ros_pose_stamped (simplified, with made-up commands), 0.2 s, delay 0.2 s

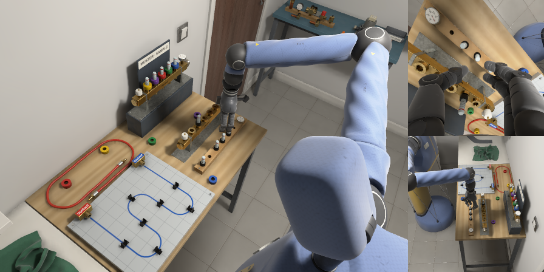R 666 -462 146, 0 0 -100, -80 61 0, 32, tips 0 -28 177, 15 27 178, -15 27 178. Camera 85 301 1118, 45 -49 -75, -67 -74 9
pose: {position: {x: 0.6664, y: -0.4617, z: 0.1464}, orientation: {x: 0.444, y: -0.896, z: -0.001, w: 0.001}}
gripper: {position: 0.0324}
thumb: {thumb_x: 0.0000, thumb_y: -0.0280, thumb_z: 0.1766}
index: {index_x: 0.0152, index_y: 0.0267, index_z: 0.1779}
middle: {middle_x: -0.0152, middle_y: 0.0271, middle_z: 0.1782}

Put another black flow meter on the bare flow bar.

pose: {position: {x: 0.6599, y: -0.4669, z: 0.1123}, orientation: {x: 0.578, y: -0.816, z: 0.002, w: 0.002}}
gripper: {position: 0.0326}
thumb: {thumb_x: 0.0000, thumb_y: -0.0279, thumb_z: 0.1765}
index: {index_x: 0.0152, index_y: 0.0276, index_z: 0.1779}
middle: {middle_x: -0.0152, middle_y: 0.0270, middle_z: 0.1782}
